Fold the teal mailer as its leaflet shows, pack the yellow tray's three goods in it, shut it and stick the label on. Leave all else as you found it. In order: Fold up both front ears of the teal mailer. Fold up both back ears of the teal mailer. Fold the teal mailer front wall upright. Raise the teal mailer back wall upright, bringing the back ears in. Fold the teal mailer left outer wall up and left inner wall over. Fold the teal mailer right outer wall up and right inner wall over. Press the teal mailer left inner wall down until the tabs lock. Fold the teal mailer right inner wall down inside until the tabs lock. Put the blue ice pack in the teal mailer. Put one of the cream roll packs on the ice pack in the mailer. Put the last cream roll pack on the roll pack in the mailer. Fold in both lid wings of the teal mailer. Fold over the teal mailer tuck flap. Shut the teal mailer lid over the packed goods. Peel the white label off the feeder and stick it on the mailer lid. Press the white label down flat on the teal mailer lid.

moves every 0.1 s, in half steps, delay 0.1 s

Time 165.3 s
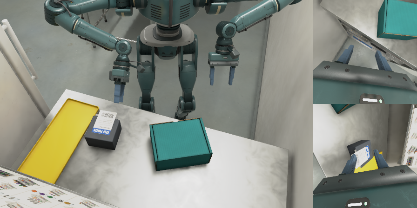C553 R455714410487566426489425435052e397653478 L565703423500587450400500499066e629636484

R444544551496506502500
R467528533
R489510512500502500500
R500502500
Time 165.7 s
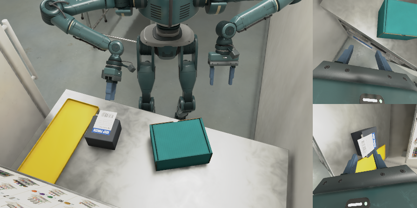C553 R448720418485564425488423437046e391658485 L565703423500587450400500499066e629636484

hold
hold
hold
R493528473
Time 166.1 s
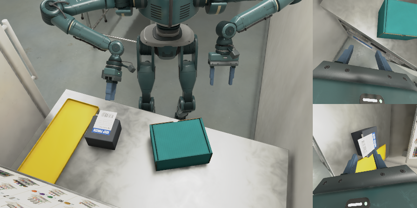C553 R448721417485564425487423437046e391657485 L565703423500587450400500499066e629636484

R484552447
R484552447e515512476
R491534461e515506479
R497510480
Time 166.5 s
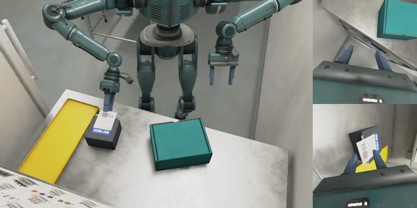C553 R445730407485564425487423437046e394660480 L565703423500587450400500499066e629636484

R499492494
R500484500
R499484502
R500490500
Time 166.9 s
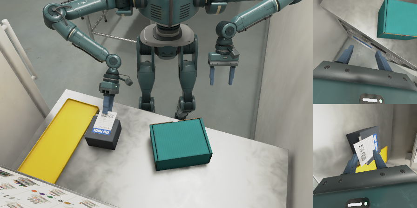C553 R445728407485564425487423437046e394659480 L565703423500587450400500499066e629636484

R500496500
hold
R500500500500500500496
hold
